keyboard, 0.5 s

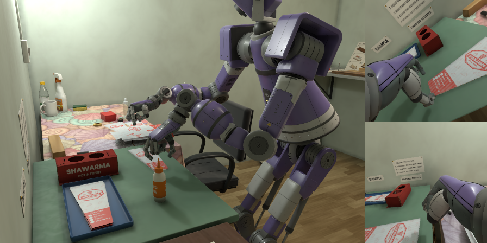R -207 354 1231, -10 66 -75, -95 -30 -13, 0, tips 21 44 80, 17 47 124, 6 43 74, -10 40 67. L -83 411 995, 1 100 0, 90 0 44, 37, tips 16 -10 121, 15 -81 117, 6 -44 73, -10 -40 65. Base. Camera 458, 0 27 96, 100 1 0

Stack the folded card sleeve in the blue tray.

R> a13 r5 w19 k1 e2 l1 L> a3 f14 s1 z4 thumb 0 1 -2 index 0 -2 0 middle 0 0 1
